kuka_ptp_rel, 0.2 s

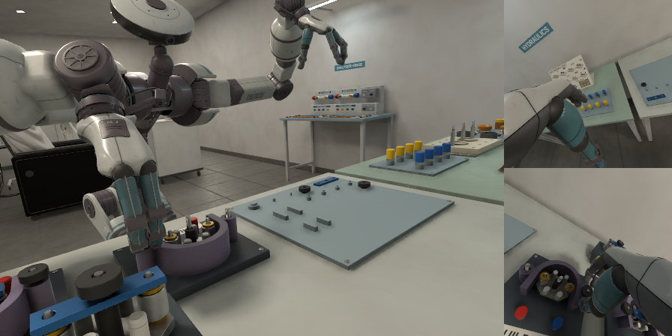R joints 128 90 -91 134 -123 81 -106, 583 -442 71, 0 0 -100, 89 -46 0, 34, tips 22 31 153, 33 85 154, 9 85 154. L joints 123 79 -43 126 90 -102 44, 538 380 347, 0 0 -100, -100 0 0, 119, tips 22 14 152, 30 -130 154, 6 -130 154. Torso joints 334. Camera 941 -677 241, -55 80 -23, 83 55 -7

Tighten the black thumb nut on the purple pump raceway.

R: PTP_REL {A1 0.02, A2 0.04, A3 0.02, A4 0.06, A5 0.01, A6 0.03, A7 0.01}
R: GRIP(33.9)
L: PTP_REL {A1 0.01, A2 0.06, A3 0.03, A4 0.04, A5 0.05, A6 0.01, A7 0.00}
